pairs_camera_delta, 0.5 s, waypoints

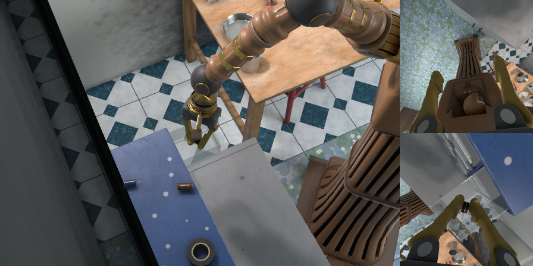R -7 19 1287, -11 66 74, -91 -36 20, 11. L 487 77 1001, 1 47 88, -94 -29 16, 100. Camera 1430, 0 -47 -88

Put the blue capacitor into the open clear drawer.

R: position x=+2 y=+15 z=+28 rotation rx=+0.1 ry=+0.0 rz=+0.5 grip=+15 | L: position x=+1 y=-1 z=-1 rotation rx=+0.0 ry=-0.1 rz=+0.1
